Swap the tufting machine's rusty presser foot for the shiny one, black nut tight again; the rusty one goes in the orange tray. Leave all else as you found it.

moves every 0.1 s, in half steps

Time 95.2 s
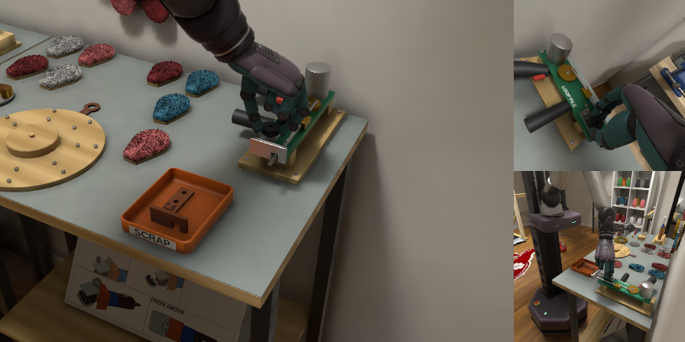C537 R506605426500600501600500497018t514529625i524561625m506563625r490542556l478542551e438485384

R500500496498638501500
R500500496498640501500
R500500496498640501500e542582552
R500500496498638501500
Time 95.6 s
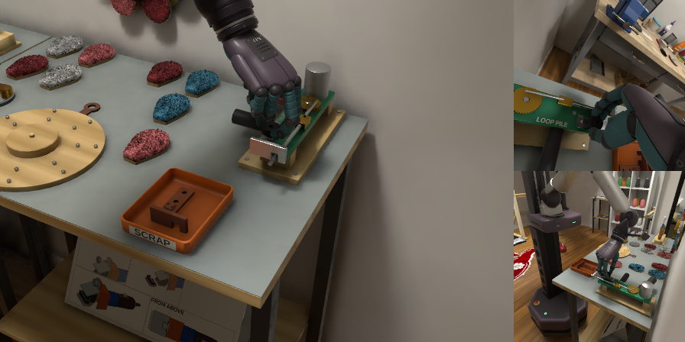C537 R506605425501600500566500425018t514529625i524561625m506563625r490542556l478542551e442496393

R500500496499638503500
R498500497499638503500
R498498497501638502500
R498498497500636500500
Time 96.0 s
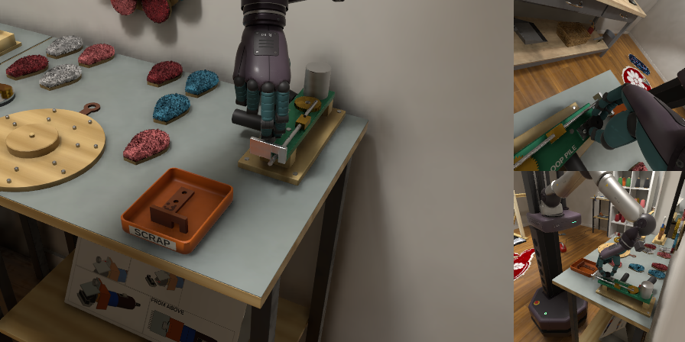C537 R506606425500600500491500400018t514530625i524562625m506563625r490542556l478542551e452511397

R498498497498606501500
R499498498499562503500
hold
hold
